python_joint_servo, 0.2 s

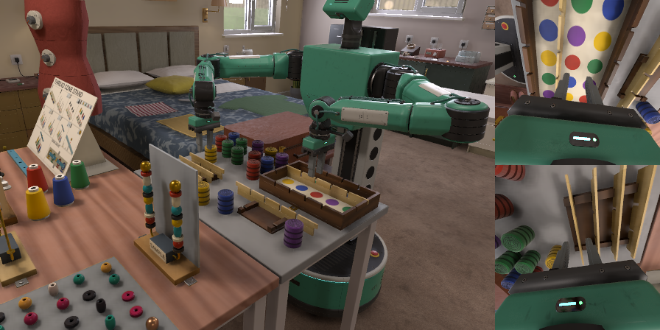R joints 88 36 -92 92 88 -86 -36, 629 -168 100, 0 0 -100, 100 5 0, 32. L joints 89 54 -95 126 86 -86 -15, 453 217 100, 0 0 -100, 100 5 0, 32. Torso joints 546. Base. Camera 1321 891 591, -59 -70 -41, -77 64 4
right.servo_j([1.532, 0.621, -1.607, 1.613, 1.534, -1.508, -0.632])
right.gripper.move(0.032)
left.servo_j([1.555, 0.946, -1.661, 2.208, 1.501, -1.495, -0.257])
left.gripper.move(0.032)
torso.move(0.546)
base.move(0.000, 0.000, 0.000)

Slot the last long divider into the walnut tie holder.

right.servo_j([1.531, 0.621, -1.608, 1.612, 1.534, -1.507, -0.633])
left.servo_j([1.548, 0.881, -1.644, 2.051, 1.514, -1.500, -0.350])
